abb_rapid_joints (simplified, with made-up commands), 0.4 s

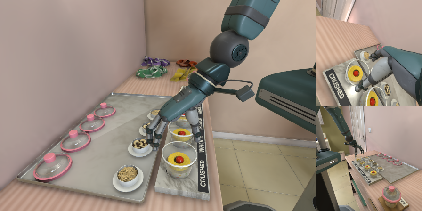R joints -85 25 132 -14 0, 83 463 107, 0 0 -100, 8 100 0, 94, tips 15 -9 124, 21 100 125, 4 102 125. Torso joints 699. Base. Camera -215 596 375, 85 -25 -46, -30 -95 -2
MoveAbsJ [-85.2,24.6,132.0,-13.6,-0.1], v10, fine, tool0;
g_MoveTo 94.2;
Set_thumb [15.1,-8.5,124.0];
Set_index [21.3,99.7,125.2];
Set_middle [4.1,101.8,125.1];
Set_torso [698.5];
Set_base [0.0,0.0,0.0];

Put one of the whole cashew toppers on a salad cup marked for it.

MoveAbsJ [-77.3,30.4,120.6,-7.8,0.0], v300, fine, tool0;
g_MoveTo 69.2;
Set_thumb [15.0,5.3,124.4];
Set_index [21.3,87.1,125.4];
Set_middle [4.1,88.7,125.3];
